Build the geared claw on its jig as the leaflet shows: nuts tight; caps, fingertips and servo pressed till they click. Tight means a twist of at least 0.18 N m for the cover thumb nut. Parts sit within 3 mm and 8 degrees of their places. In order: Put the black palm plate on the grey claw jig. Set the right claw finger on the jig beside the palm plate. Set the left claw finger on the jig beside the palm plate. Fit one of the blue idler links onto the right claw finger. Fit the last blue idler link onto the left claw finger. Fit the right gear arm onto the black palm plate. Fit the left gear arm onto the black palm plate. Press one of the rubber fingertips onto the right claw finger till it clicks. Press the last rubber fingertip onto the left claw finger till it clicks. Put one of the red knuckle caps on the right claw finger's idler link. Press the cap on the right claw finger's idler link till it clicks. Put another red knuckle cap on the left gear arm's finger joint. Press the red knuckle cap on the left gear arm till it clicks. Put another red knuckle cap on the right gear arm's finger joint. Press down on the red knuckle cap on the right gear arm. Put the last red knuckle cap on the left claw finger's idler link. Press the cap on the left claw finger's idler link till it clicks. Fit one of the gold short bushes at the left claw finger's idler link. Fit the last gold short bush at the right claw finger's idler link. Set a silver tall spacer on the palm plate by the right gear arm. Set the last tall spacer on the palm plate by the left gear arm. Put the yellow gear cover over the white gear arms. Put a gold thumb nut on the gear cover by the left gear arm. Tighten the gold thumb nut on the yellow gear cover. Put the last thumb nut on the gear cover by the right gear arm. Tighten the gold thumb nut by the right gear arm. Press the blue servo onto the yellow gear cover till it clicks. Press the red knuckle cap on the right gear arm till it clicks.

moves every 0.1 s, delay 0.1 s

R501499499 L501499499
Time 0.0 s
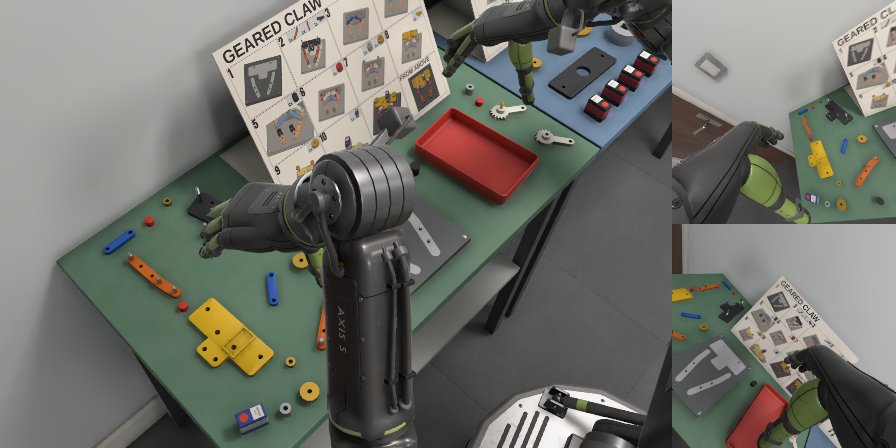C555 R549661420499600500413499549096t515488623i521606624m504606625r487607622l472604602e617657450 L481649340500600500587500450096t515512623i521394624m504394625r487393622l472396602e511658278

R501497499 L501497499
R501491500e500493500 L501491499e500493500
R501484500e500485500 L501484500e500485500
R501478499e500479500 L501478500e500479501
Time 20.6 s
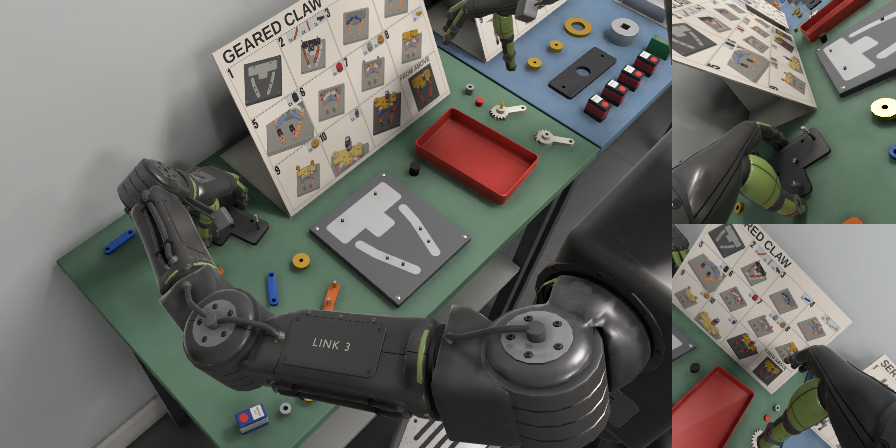C555 R555684463500600500418500558096t515488623i521606624m504606625r487607622l472604602e652636450 L449725405501600501453501412075t515501625i524412625m507410625r490460566l479461559e471663321

Lm500505500
Lm500505501
Lm500505501
hold
Lm500505500
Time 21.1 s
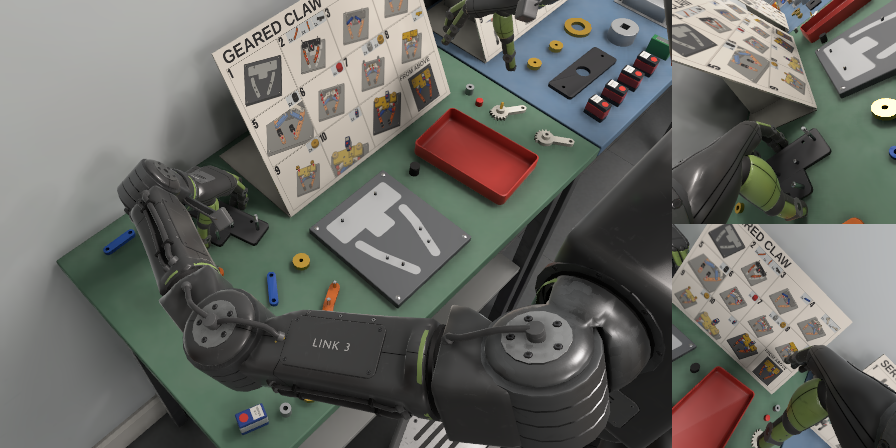C555 R555684463500600500418500558096t515488623i521606624m504606625r487607622l472604602e652636450 L449725405501600502453502412076t515504624i524412625m507413625r490460566l479461559e471663321

Lm500505500
Lt500495501i500502500m500501500
Lt500490501i499504500m500503499r500500498l500500499
Lt500487501i499505500m500505499r500500497l500500497
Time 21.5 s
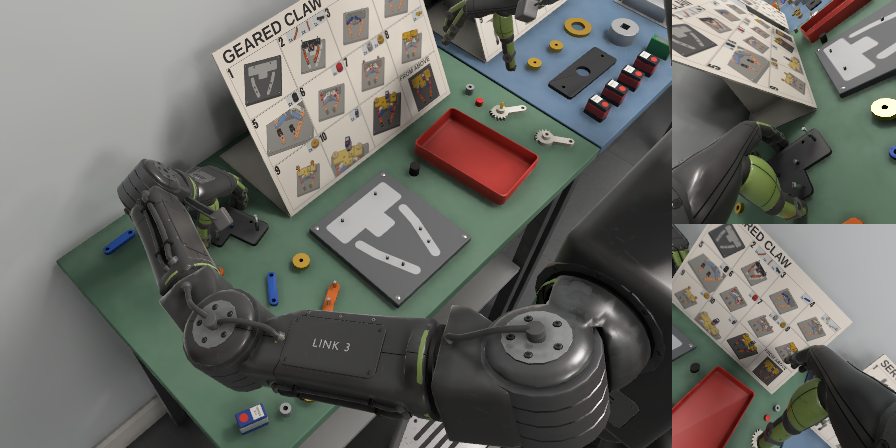C555 R555684463500600500418500558096t515488623i521606624m504606625r487607622l472604602e652636450 L449725405501600502453502412074t515502624i524413625m507413625r490460566l479461559e471663321

Lt500490501m500506500l501500497
Lt500490501i500506500m500507500r500500497
Lr500500497l501499498
Ll500500498
Lr500500497l500500498
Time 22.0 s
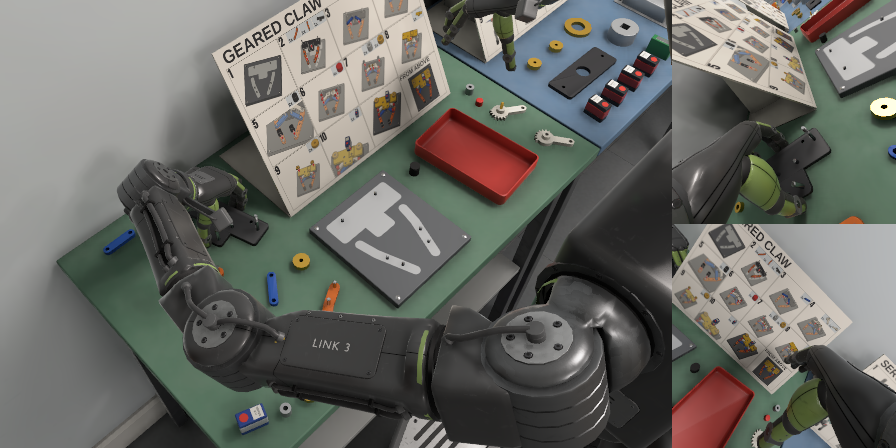C555 R555684463500600500418500558096t515488623i521606624m504606625r487607622l472604602e652636450 L449725405501600502453502412072t515500625i524414625m507414625r490460562l479461556e471663321

L501495497l500500498
L503483496r500499497l500499498
L508474493500496500500
L517474486500488500500
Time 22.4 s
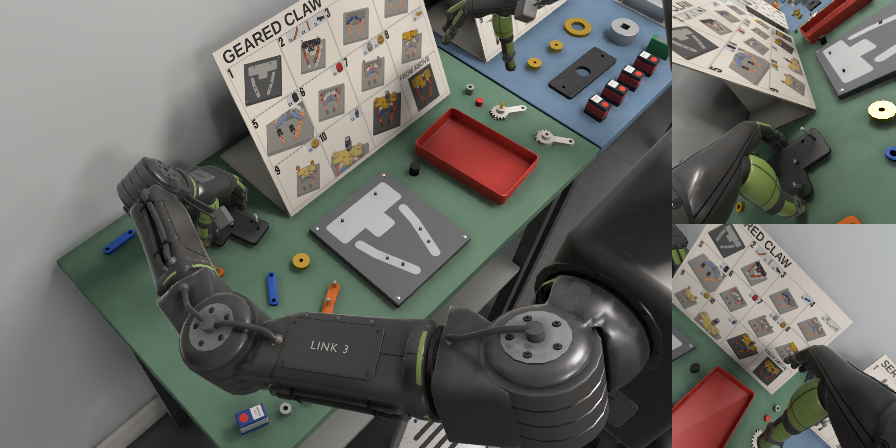C555 R555684463500600500418500557096t515488623i521606624m504606625r487607622l472604602e652636450 L450721404500600501453501411072t515501625i524414625m507414625r490459558l479460553e469661316

L527482479499481500500m499506499r499499499l500499499
L535490474500477499500
L541496474501476498500
L545498481500476498500i500504500r500499499l500499499e503505469
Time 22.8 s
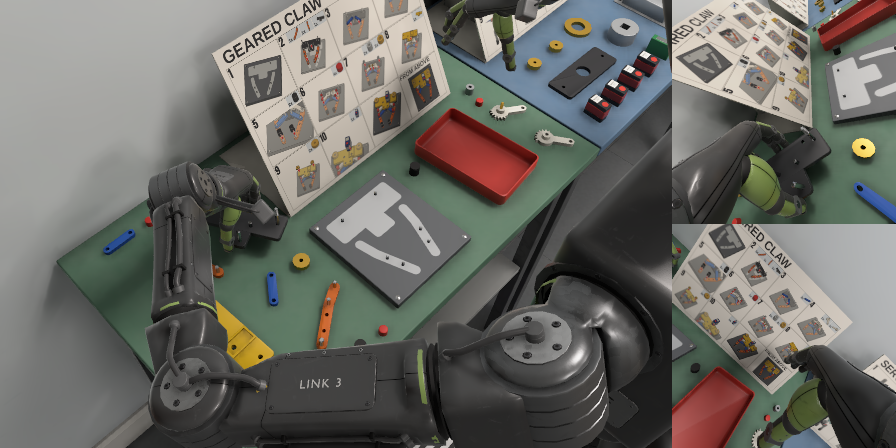C555 R555684462500600500418500558096t515488623i521606624m504606625r487607622l472604602e652636449 L460715397500600500477500403072t515501625i524414625m506414625r490459557l478459552e466659300

L548499490500475499500e506515485
L548498501500474499500e507520503
L548498510500474499500
L547498518501473500500
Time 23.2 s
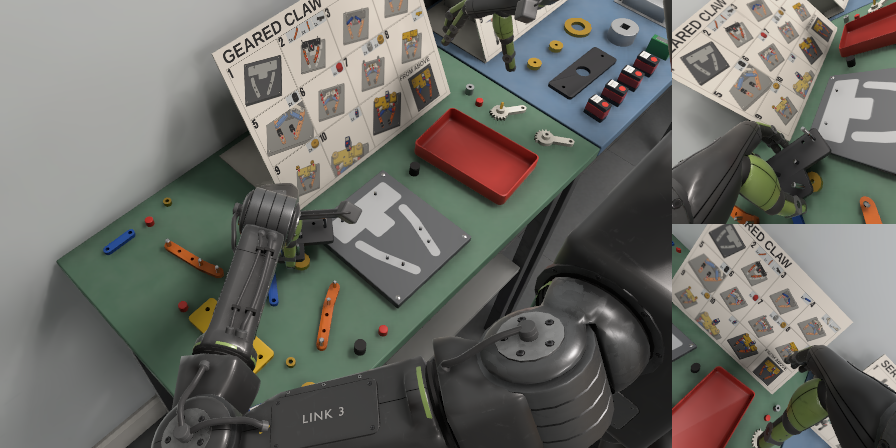C555 R555684462500600500418500558096t515488623i521606624m504606625r487607622l472604602e652636450 L480715392501600501514501401072t515501625i524414625m506414625r490458556l478458551e468664292

L546498522501472501500
L544498523500473500500
L541500522500475500500
L532505516500480501500
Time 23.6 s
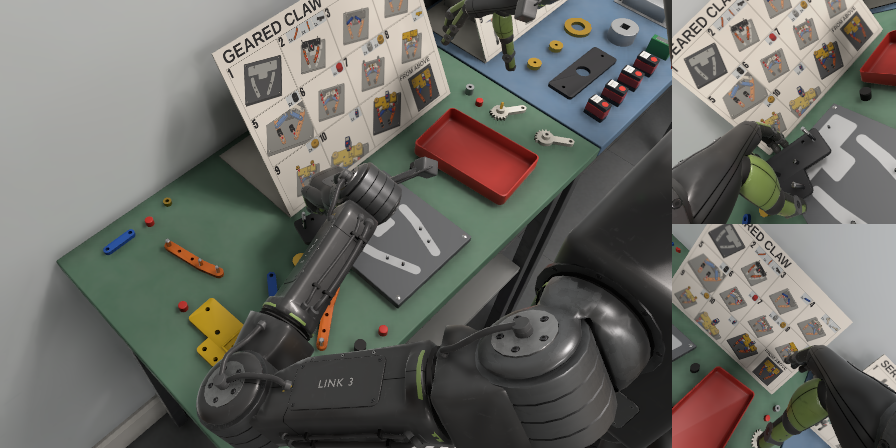C555 R555684463500600500418500558096t515488623i521606624m504606625r487607622l472604602e652636450 L500715401501600503553502415072t515501625i524414625m506414625r490458556l478458551e476677311

L521508510500487501500e519511527
L510505504500494500500e509504513
Le502501504
hold
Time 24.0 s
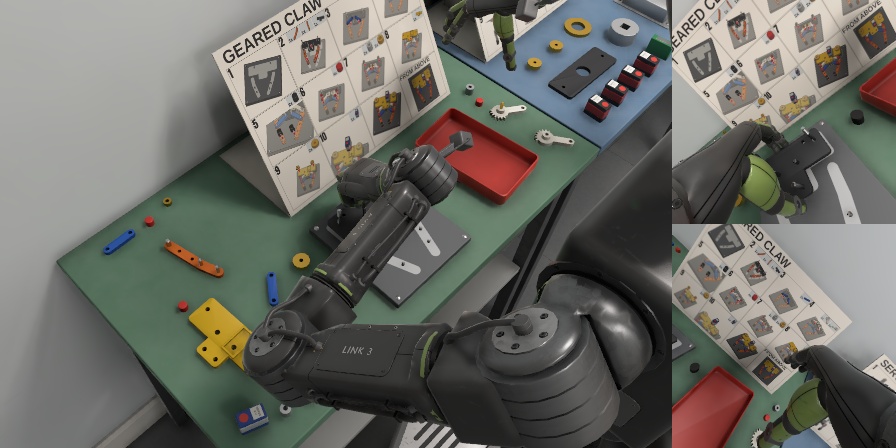C555 R555684463500600500418500558096t515488623i521606624m504606625r487607622l472604602e651636450 L510717407500600503570502429072t515501625i524414625m506414625r490458556l478458551e484683324

hold
L499503502
L498506505499500500500
L499506503
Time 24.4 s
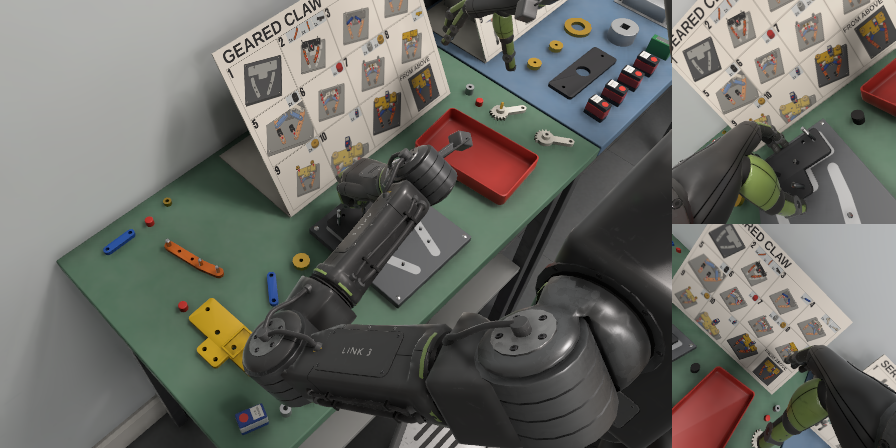C555 R555684463500600500418500557096t515488623i521606624m504606625r487607622l472604602e651636450 L509719408500600502570502429072t515501625i524414625m506414625r490458556l478458551e484683325

L500503501
L500502499
L500501498
L500502498
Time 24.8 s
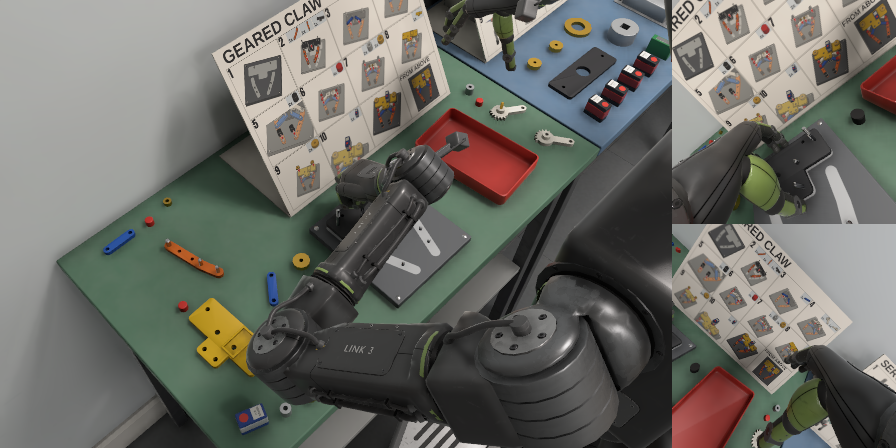C555 R555684463500600500418500558096t515488623i521606624m504606625r487607622l472604602e652636450 L509721409500600502570501429072t515501625i524414625m506414625r490458556l478458551e485684325

L500502499
L500502499
L500502499
hold
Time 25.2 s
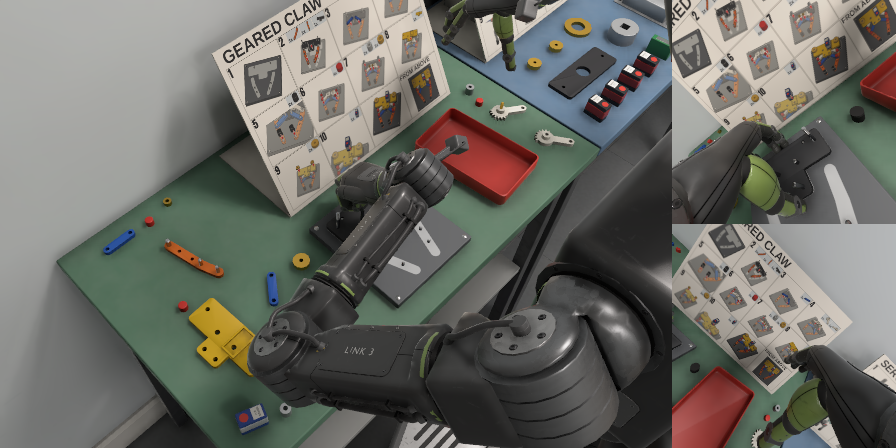C555 R555684463500600500418500558096t515488623i521606624m504606625r487607622l472604602e652636450 L509722408500600502570501429072t515501625i524414625m506415625r490458556l478458551e485684325

Li499504500m501504500r500499499
L500500499500500500500
hold
L500501499t500492501i500503500m500504500
Lt500497500i500501500m500501500
Lt500501500i500499500m500499500
Lt500503500i500497500m500497500
Lt500504500i500496500m500495500
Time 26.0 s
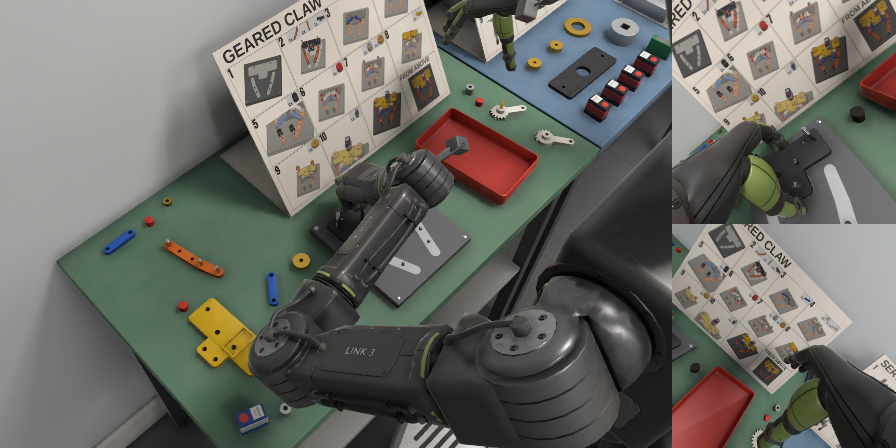C555 R555684463500600500418500558096t515488623i521606624m504606625r487607622l472604602e651636450 L509722408499600502570502429074t515503624i523413625m506414625r490457556l478458551e485684325

Lm500496500
Li500498500
Lm500497500
L500499499m500497501
L500495499m500497501
L499489499
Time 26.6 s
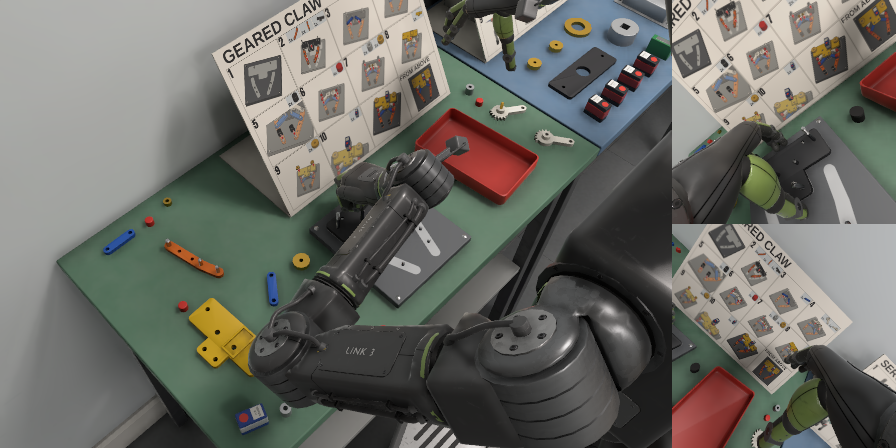C555 R555684463500600500418500558096t515488623i521606624m504606625r487607622l472604602e651636450 L509722408500600502570502429082t515506624i523410625m506410625r490457556l478458551e485684325

L499484499t500497500i500495500m500495500r500501502l500501501
L500484498t500495500m500496500r500502506l501502505
L501490499r500501504l500502504
L500496499r500503504l501502504
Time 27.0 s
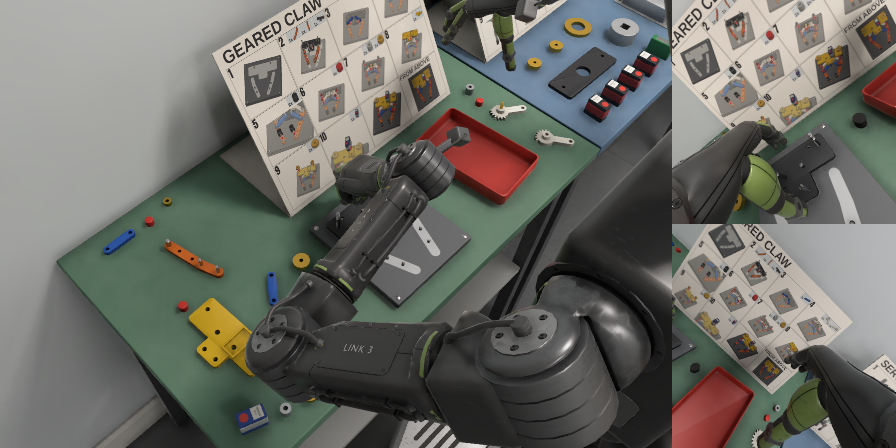C555 R555684463500600500418500558096t515488623i521606624m504606625r487607622l472604602e651636450 L509717408500600502570502429083t515503624i523406625m506405625r490458558l478459552e484683326

Lr500501505l501502503
Ll501501503
Lr500500501l500500501
Lt500502500i499498500m500506499l500499501
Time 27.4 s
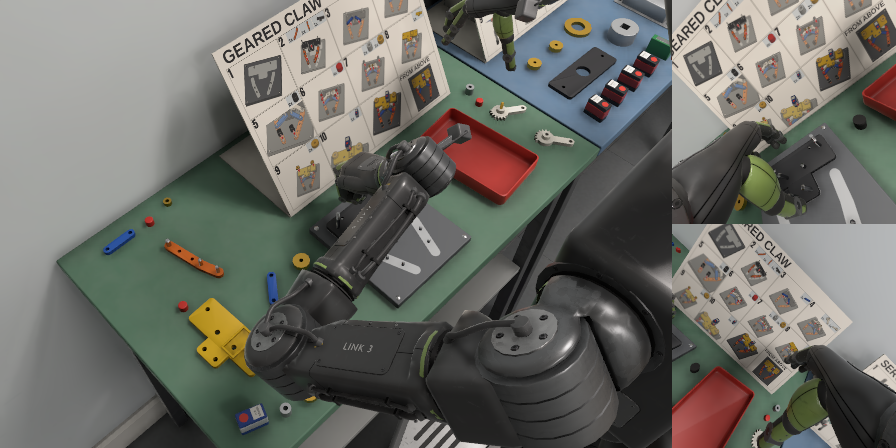C555 R555684463500600500418500558096t515488623i521606624m504606625r487607622l472604602e651636450 L509716408500600502570501429081t515501624i523405625m506405625r490460564l479462557e484682326

Lt500505500i496495500m499527492
Lt500508499i494492499m499546470r500500501
Lt500508499i493493498m500541455r500500502l500500501
Lt500506499m501522461
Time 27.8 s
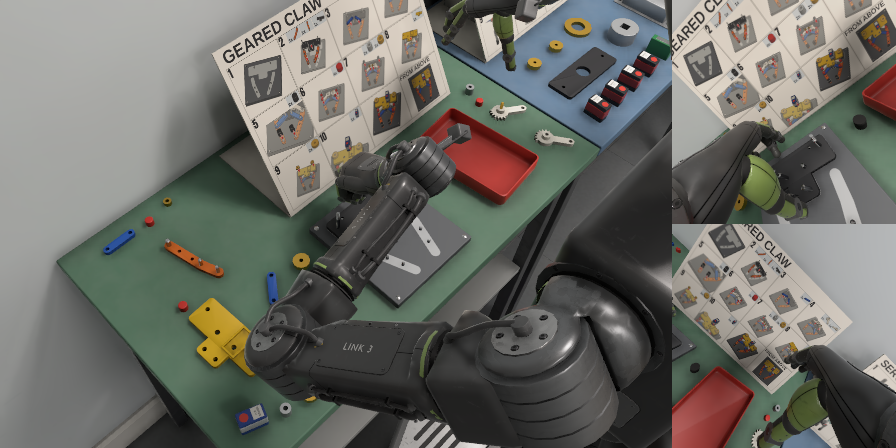C555 R555684463500600500418500558096t515488623i521606624m504606625r487607622l472604602e651636450 L509716408500600502570502429072t515508624i518397625m505444605r490460564l479461558e484682326

Li498498499r500499501
Lm500501493r500499501
hold
Lt501498501i500503502
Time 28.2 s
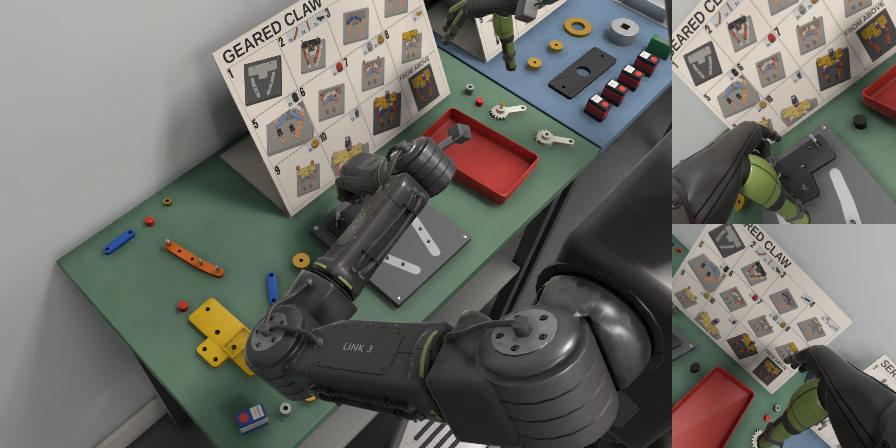C555 R555684463500600500418500558096t515488623i521606624m504606625r487607622l472604602e651636450 L509716408500600502570502429072t515512623i515395623m506456575r490460566l478461559e484682326

L496493497500498500500t501488501i500518498
L491484495500495500500t500488501i500518497e494492501
L480483490500487500500t500487501i500514492e493492499
L467488484500477500500i501512485
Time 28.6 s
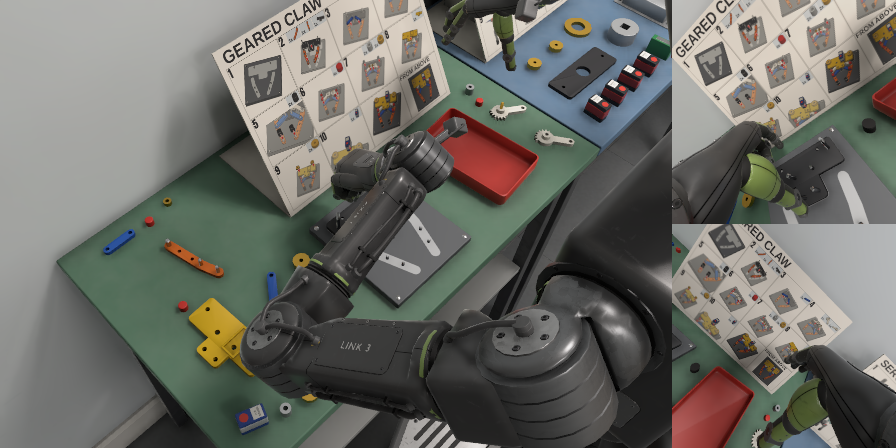C555 R555684463500600500418500558096t515488623i521606624m504606625r487607622l472604602e651636450 L504711406500600502577502436049t515499626i515414620m506456575r490460566l478461559e482680326

L459494480500471500500t500497497i501511487
L455498479499468500500t500494493i501510492
L454499479499468500500t500489485i501509498
L454499479499467501500t501489484i501505500e491491495
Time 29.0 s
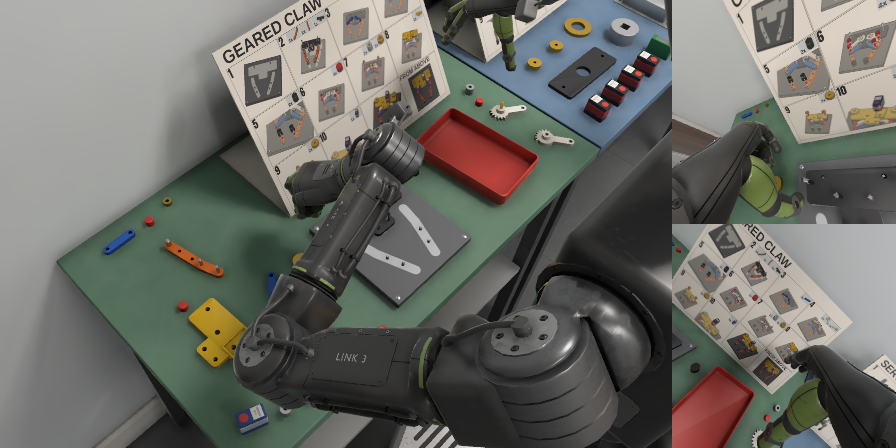C555 R555684463500600500418500558096t515488623i521606624m504606625r487607622l472604602e651636450 L488710398500600501596500472036t516492621i516427608m506456575r490460566l478461559e482681323

L454500478499467501500t501491488i501504500e478471497
L452499478500467501500t501491495i500502500e474460497
L451499479500467500500e480464499
L452499483500467500500t500495499i501508497m500500498r500500499l501500499e487472503
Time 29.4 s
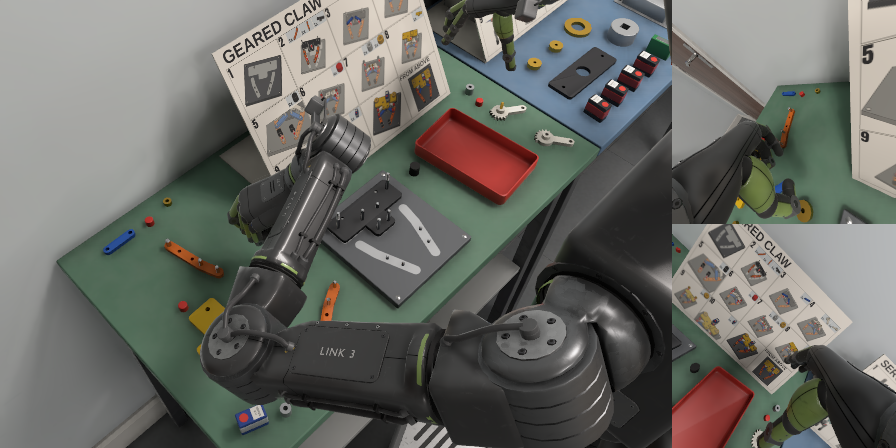C555 R555683463500600500418500558096t515488623i521606624m504606625r487607622l472604602e652636450 L465710388499600501596501528019t517478606i517432608m506456574r490460566l478461559e472667320

L452499489499467500500t500499500i500501500m501500500r499500500l501500500e495481510
L450499496499467500500t501498500r499500500e500482519
L456507502500470500500t500496499i500502500m500500501e506488527
L465517504501472500500t500498500i500498500e513498532
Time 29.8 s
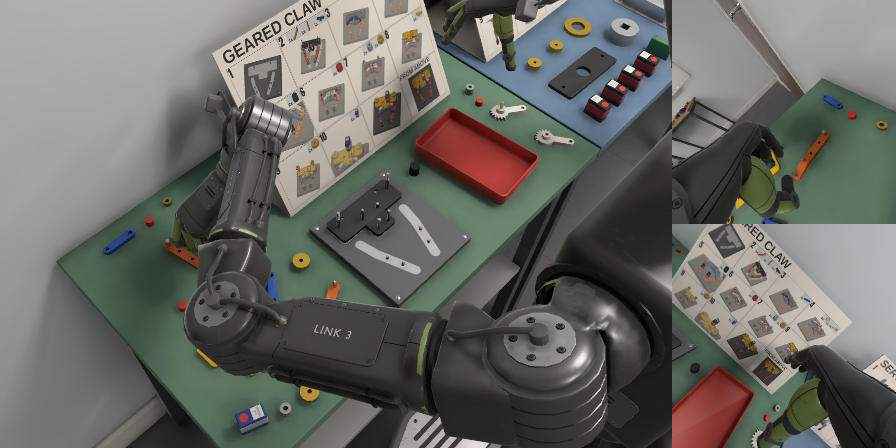C555 R555684463500600500418500558096t515488623i521606624m504606625r487607622l472604602e652636450 L444712386500600500571500570014t517474606i517434607m507456574r489460566l479461559e472660328

L478523503500479501500r501500500e516504529
L491523500500488501500e513507519
L498517498e507507509
L500507498501499501500
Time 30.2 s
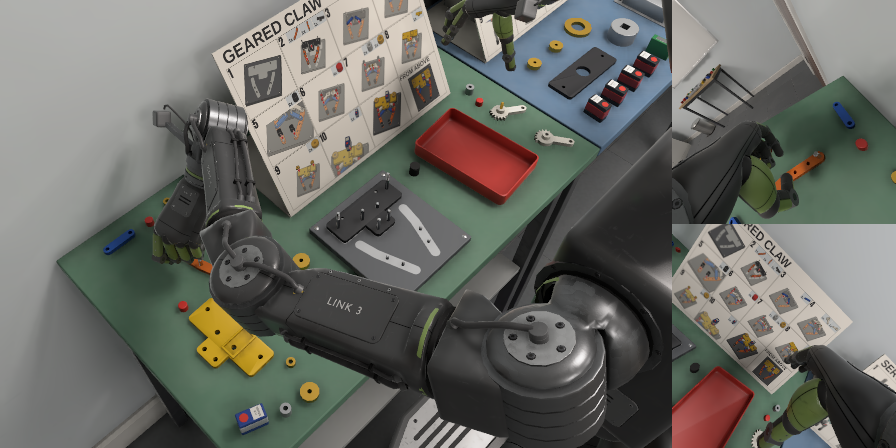C555 R555684463500600500418500558096t515488623i521606624m504606625r487607622l472604602e652636450 L438721387500600500554500584014t517474606i517432607m506456574r490460566l479461559e477662336

hold
L500499499500500500500
hold
hold
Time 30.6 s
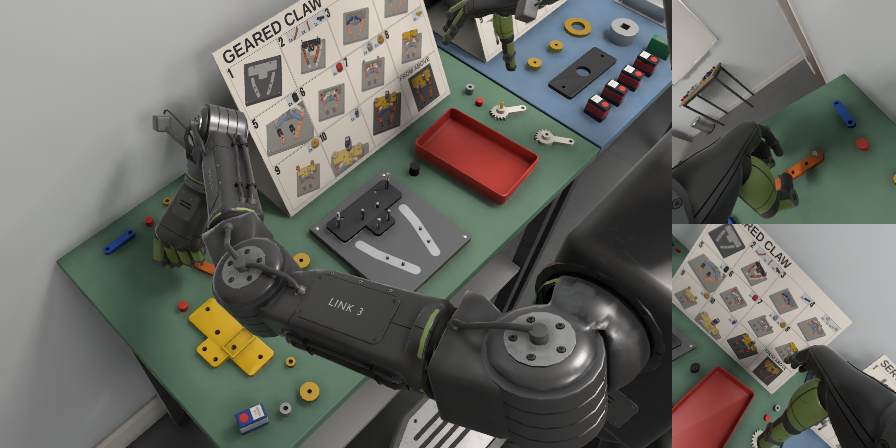C555 R555684463500600500418500558096t515488623i521606624m504606625r487607622l472604602e652636450 L438722387500600500554500584014t517474606i517432607m506456574r490460566l479461559e477662337

L500502499
L501506499
L501510499
L500511499
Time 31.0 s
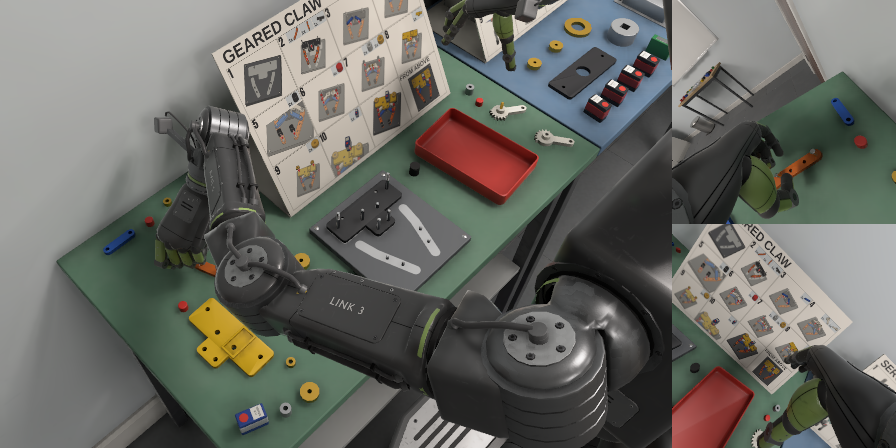C555 R555684463500600500418500558096t515488623i521606624m504606625r487607622l472604602e652636450 L438724387500600500554500584014t517474606i517432607m506456574r490460566l479461559e477663337

L500512500
L500511499
L501509499
L500507499
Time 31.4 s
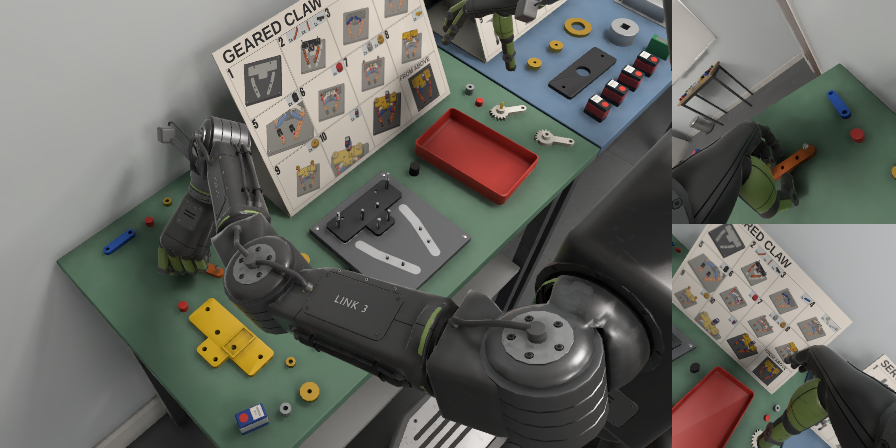C555 R555684463500600500418500558096t515488623i521606624m504606625r487607622l472604602e652636450 L438729387500600500554500584014t517474606i517432607m506456574r490460566l479461559e480665339

L500504498
hold
hold
Lt500495501i500504501
hold
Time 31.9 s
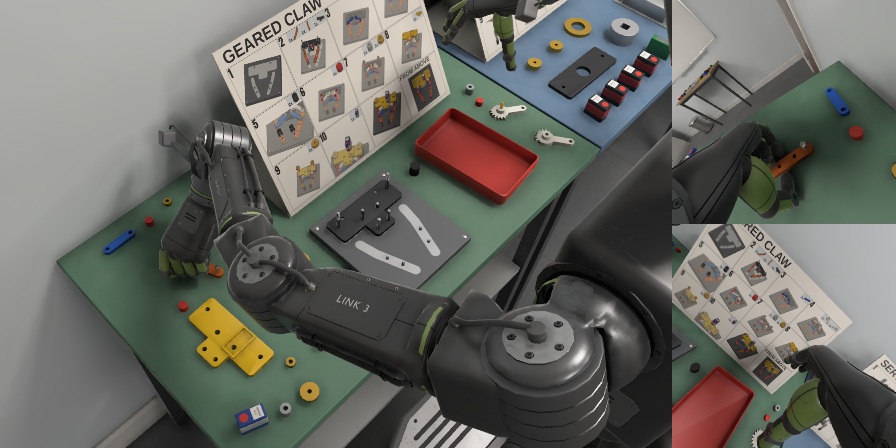C555 R555684463500600500418500558096t515488623i521606624m504606625r487607622l472604602e652636450 L438730387500600500554500584014t517474606i518432607m506456574r490460566l479461559e480666339

Lt500496500i500504500
L501501499i501505500
Lt501498500i501505500
hold
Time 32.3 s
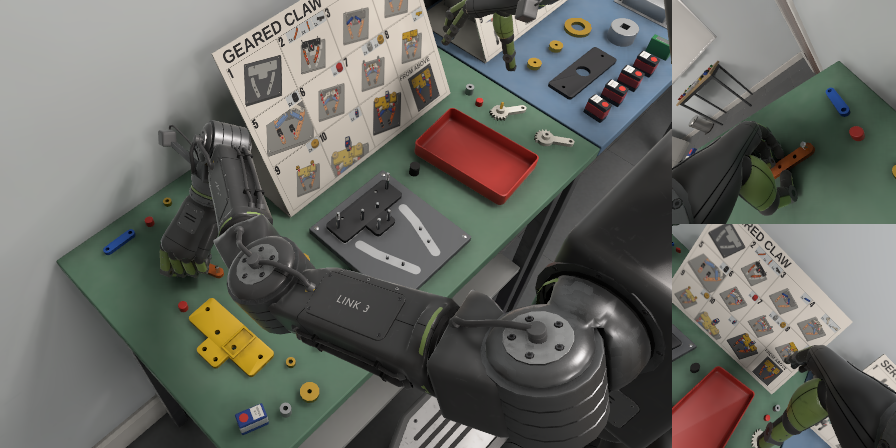C555 R555684463500600500418500558096t515488623i521606624m504606625r487607622l472604602e652636450 L438730387500600500554500584007t517469606i518437607m506457574r490460566l479461559e480666339

Lt501497500
Lt500500499
Lt500498498i500503498m500500497r500500498l500500498
Li500504498r500500497
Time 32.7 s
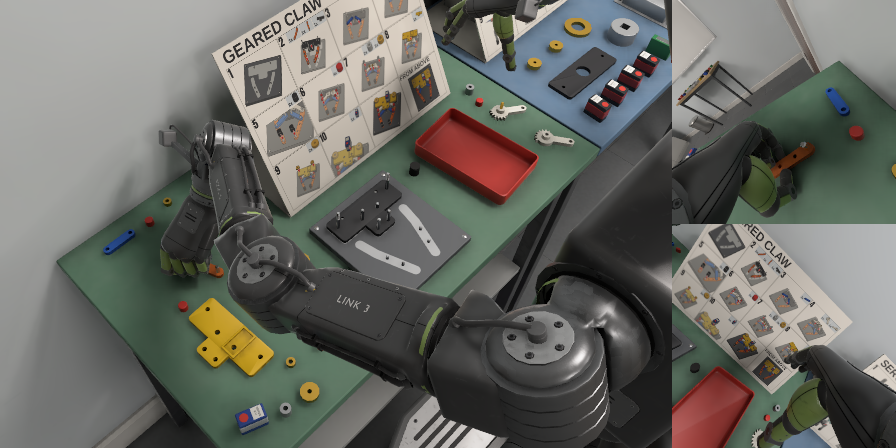C555 R555684463500600500418500558096t515488623i521606624m504606625r487607622l472604602e652636450 L438730387500600500554500584005t517468606i519440607m506457574r490460566l479461559e480666339

Lt500496499i500505499m500500497l501500497
Lm500500497r500500497
Lm500500497r500500497l501499498
Lm500500497l500500498
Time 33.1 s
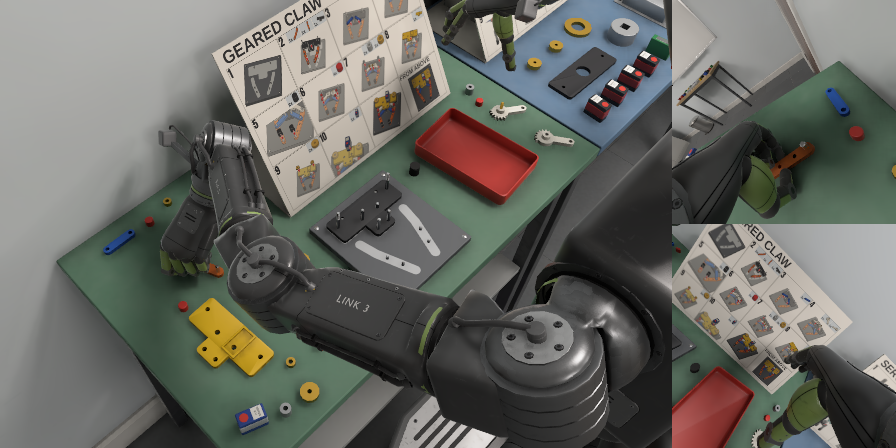C555 R555684463500600500418500558096t515488623i521606624m504606625r487607622l472604602e652636450 L438730387500600500554501584004t518468606i518440607m506456570r491460563l479461556e480666339

Lm500500497r499500497l500500498
L501498499
L501487499m500500497r500499497l500499498
L501474499500501500500
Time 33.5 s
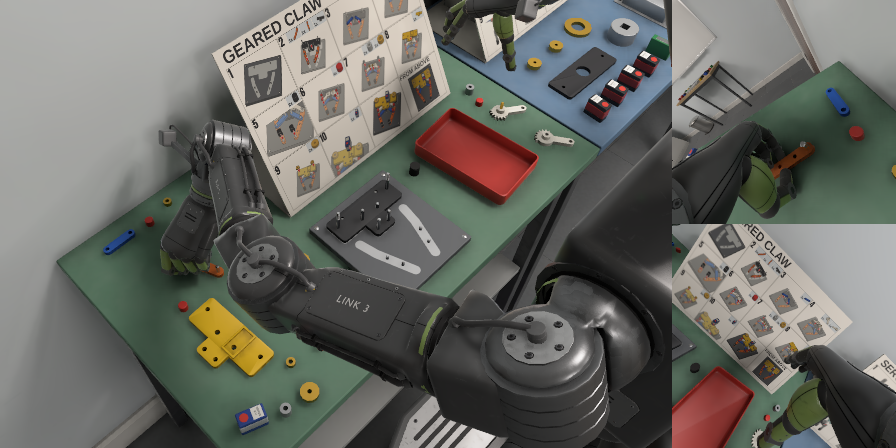C555 R555684463500600500418500558096t515488623i521606624m504606625r487607622l472604602e652636450 L438730387500600500554500584004t517467606i518440608m506456566r490460559l479461554e479665339

L504465499501503500500
L508463499501507500500i501505497m500499498r499499498l500499499e486486487
L512469500500517499500e485486483
L516476501499526499500
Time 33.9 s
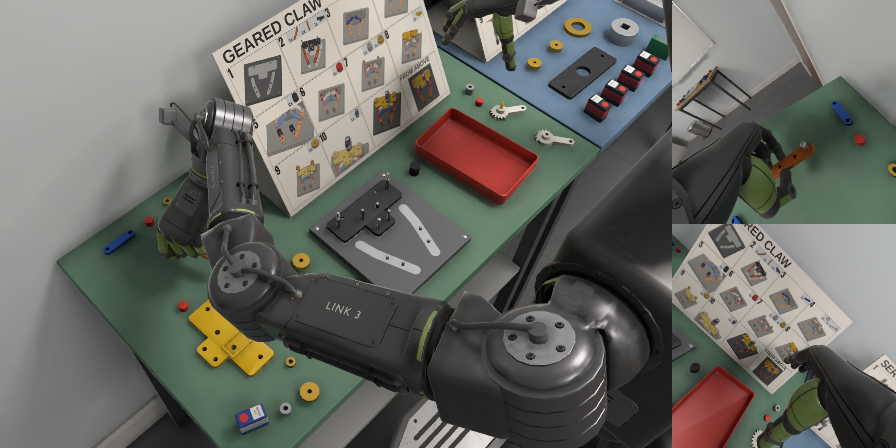C555 R555684463500600500418500558096t515488623i521606624m504606625r487607622l472604602e652636450 L440717387500600501559500581004t517467606i518441608m506456564r490459557l479459552e475661334

L523484501499532499500r500498499l500499499
L529489503500534499500
L532495503500534499500
L533498503500534500500
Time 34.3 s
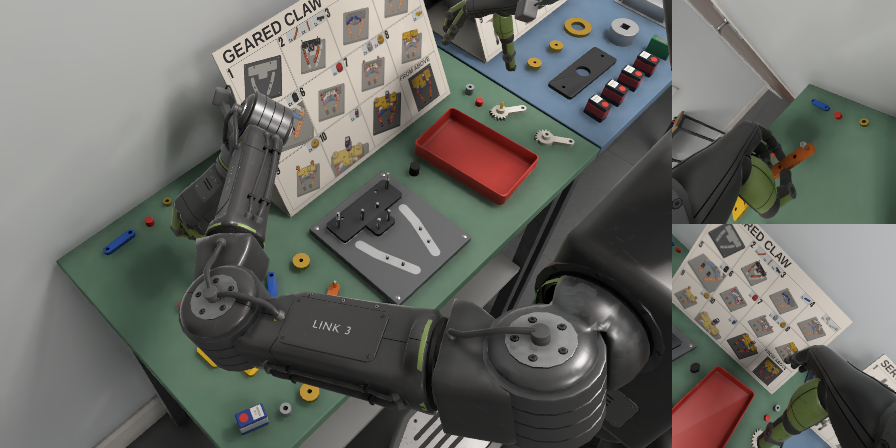C555 R555684463500600500418500558096t515488623i521606624m504606625r487607622l472604602e652636450 L450709389500600500588500547004t517467606i518441608m506455563r490457556l478458551e470658324

L533500503500534499500e494497482
L533500503500535499500e494494483
L533499503501534499500e495495484
L533499503501534499500e496496486
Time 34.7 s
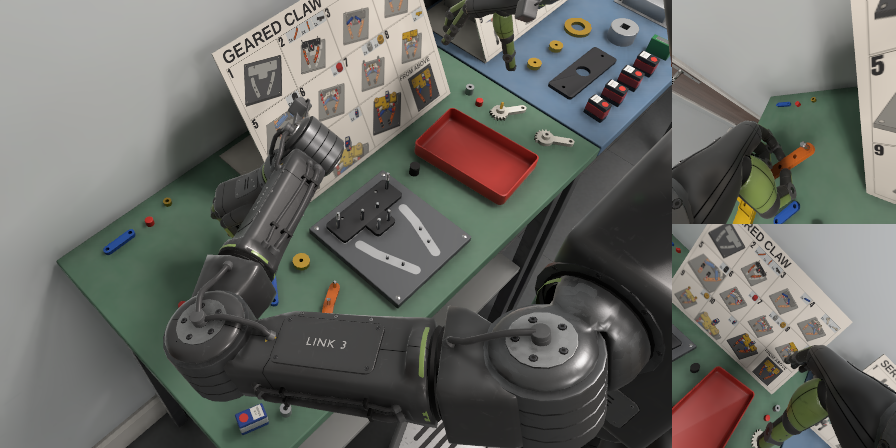C555 R555684463500600500418500558096t515488623i521606624m504606625r487607622l472604602e652636450 L464709391499600499600501495004t517467606i518441608m506455563r490457556l478458551e467657316

L533499503500534499500
L532498503500534499500
L533499503501535499500
L532499503501534499500
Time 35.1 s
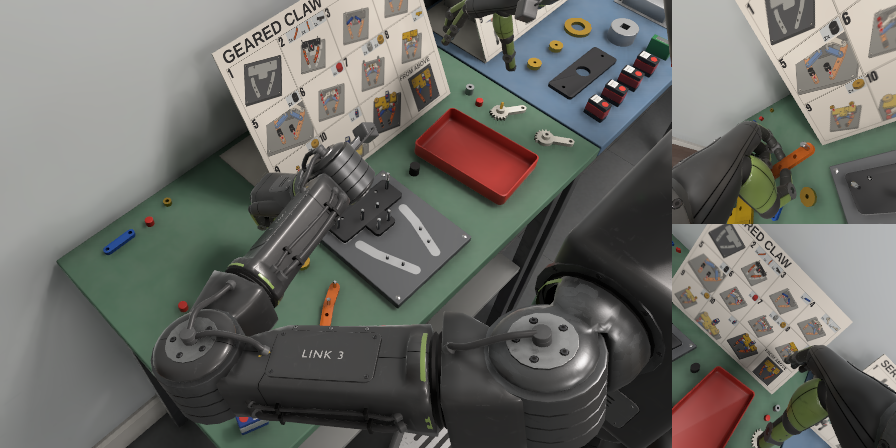C555 R555684463500600500418500558096t515488623i521606624m504606625r487607622l472604602e652636450 L479709393499600500584500445004t517467606i518441608m506455563r490457556l478458551e466656310

L533499503500534499500e497493493
L532499503500534499500e497491495
L533499503501535499500e498493497
L532499503501534499500e498493500
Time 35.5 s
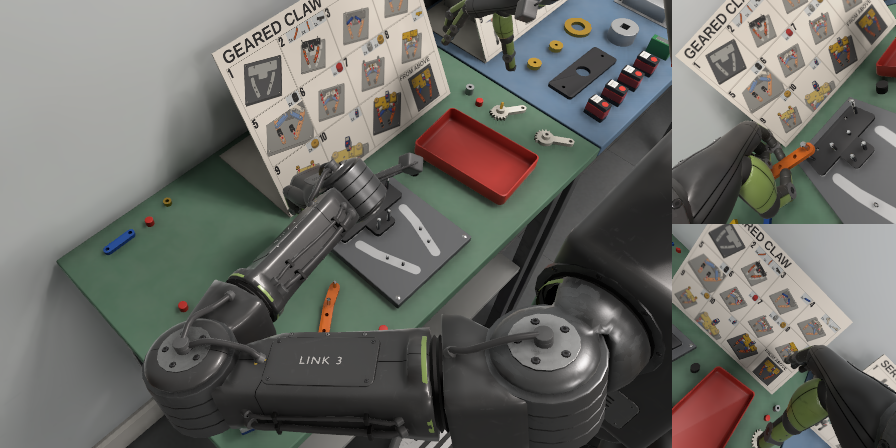C555 R555684463500600500418500558096t515488623i521606624m504606625r487607622l472604602e652636450 L493709395499600500545500410004t517467606i518441608m506455563r490457556l478458551e465653307

L532499502500534499500
L532498503500534499500
L532499504501534499500
L532499504501534499500
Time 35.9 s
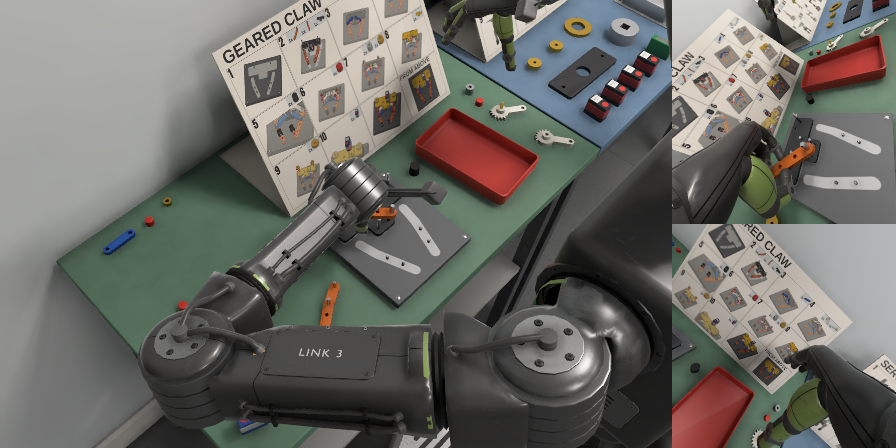C555 R555684463500600500418500558096t515488623i521606624m504606625r487607622l472604602e652636450 L509709397499600500487500401004t517467606i518441608m506455563r490457556l478458551e464649310

L532499503500535499500
L531501503500535499500
L529507504500534499500
L526513503500534500500
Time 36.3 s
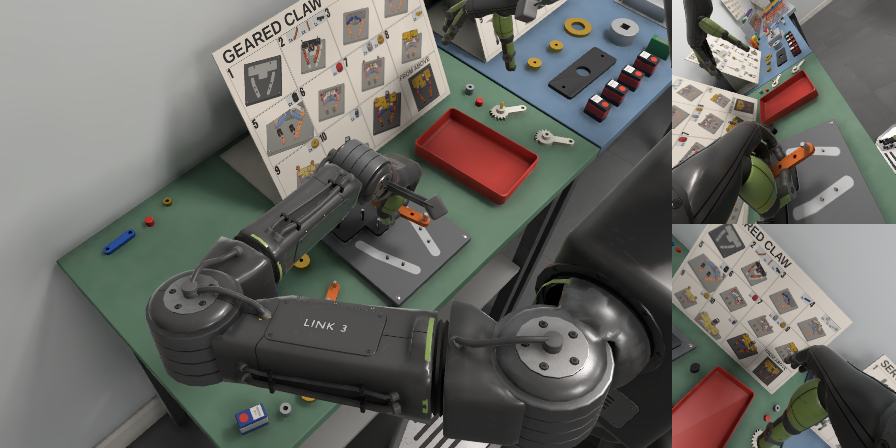C555 R555684463500600500418500558096t515488623i521606624m504606625r487607622l472604602e652636450 L522709399500600500443500418004t517467606i518441608m506455563r490457556l478458551e465646318

L519518501501531500500
L512521500501526499500
L506521499500517499500
L503519498500508500500e506511507
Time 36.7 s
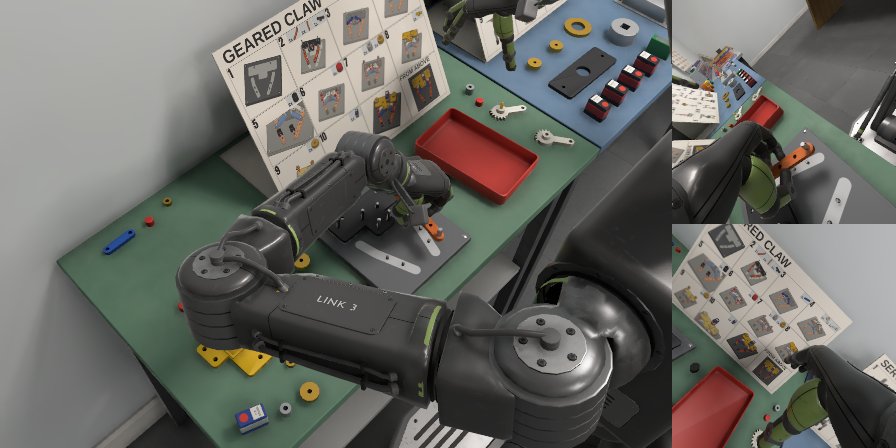C555 R555684463500600500418500558096t515488623i521606624m504606625r487607622l472604602e652636450 L531717401501600500413500451004t517467606i518441608m506455563r490457556l478458551e470652329

L501511498
L500502499501500500500
L500499499
hold
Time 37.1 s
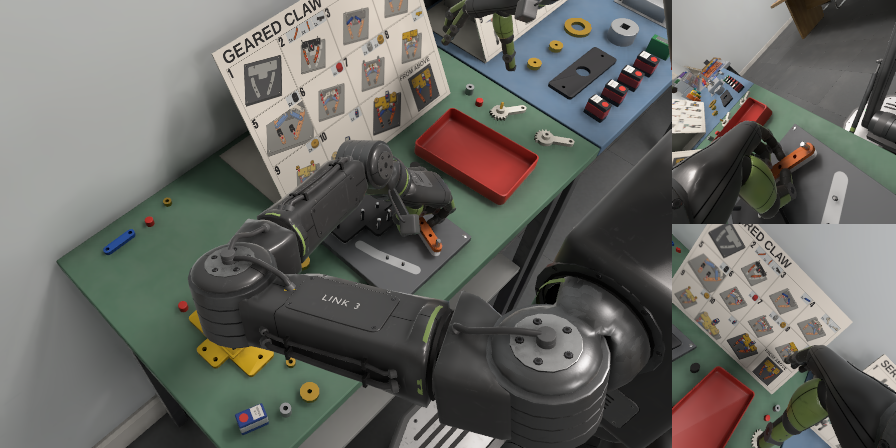C555 R555684463500600500418500557096t515488623i521606624m504606625r487607622l472604602e652636450 L531722401501600500409501458004t517467606i518441608m506455563r490457556l478458551e471655330

hold
L500500500499501500500
L500501501497502500500
L500501501
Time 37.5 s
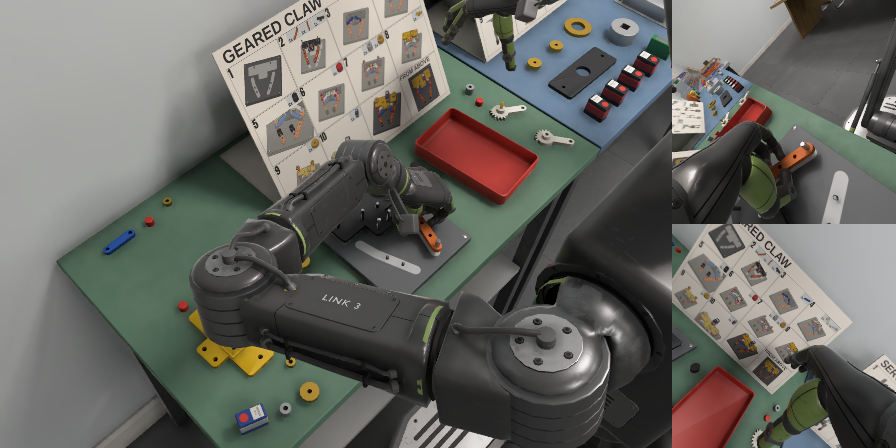C555 R555684463500600500418500558096t515488623i521606624m504606625r487607622l472604602e652636450 L531723401501600499409500459004t517467606i518441608m506455563r490457556l478458551e471656331

L500502499
L499502498
L499502499
L500502499
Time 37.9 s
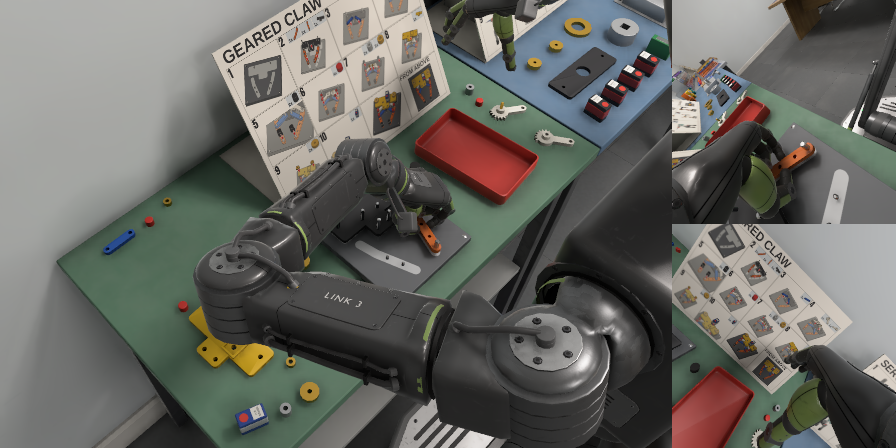C555 R555684463500600500418500558096t515488623i521606624m504606625r487607622l472604602e652636450 L531724401501600497409500459004t517467606i518441608m506455563r490457556l478458551e472656332

L501502499
L500502499
L500503499
hold
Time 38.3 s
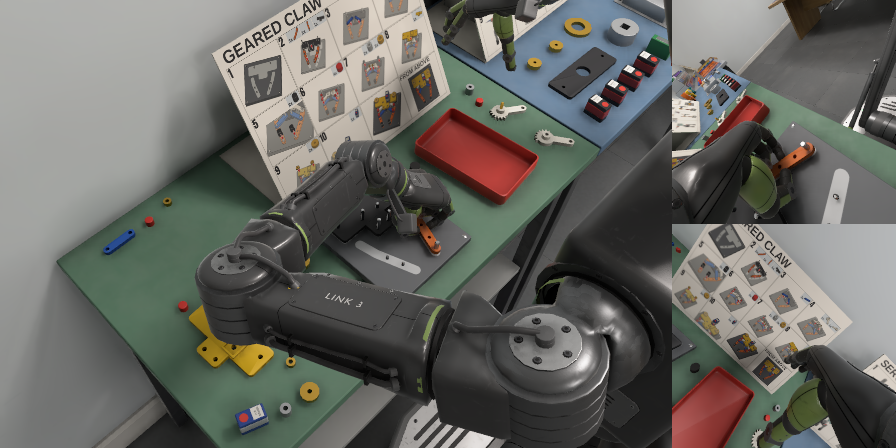C555 R555684463500600500418500558096t515488623i521606624m504606625r487607622l472604602e652636450 L531726401501600497409500459004t517467606i518440608m506455563r490457556l478458551e473657332

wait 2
Lt500498499i501504498
Lt500499500i500501500
Lt500501500i500499500
Lt500504501i499497500
